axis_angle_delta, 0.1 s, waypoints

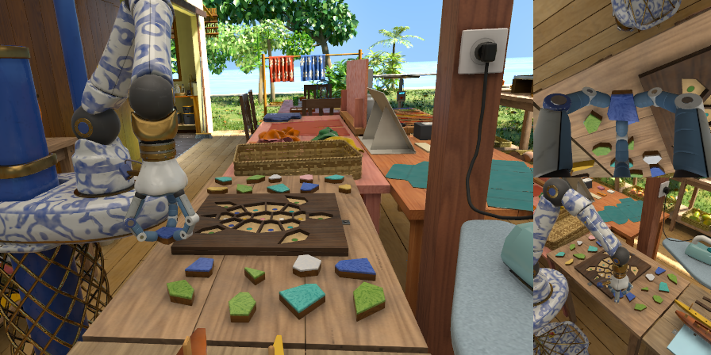R 330 -292 57, -1 -2 -100, 81 58 -2, 35, tips 0 -25 132, 22 13 132, -22 12 132. Base. Camera 579 -893 348, -10 95 -28, 99 9 -4

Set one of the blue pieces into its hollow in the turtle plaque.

position: 3.2 5.3 -0.1; rotation: 0.00 -0.01 -1.00 36.7; gripper: 2.0; thumb: 0.0 0.3 -0.2; index: -0.5 -0.3 -0.3; middle: 0.5 -0.2 -0.2
base: 0.0 0.0 -0.1
